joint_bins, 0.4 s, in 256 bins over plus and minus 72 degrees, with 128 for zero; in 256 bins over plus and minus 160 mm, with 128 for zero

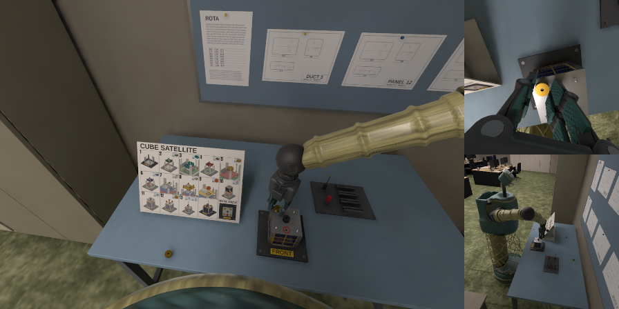R joints 118 24 51 126 97 54 111, 543 -17 143, 0 0 -100, -35 -94 0, 27. Torso joints 715. Base. Camera 130 24 748, 70 22 -68, 30 -95 0

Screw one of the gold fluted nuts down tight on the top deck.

126 130 131 128 127 131 49 62 127 128 128 128
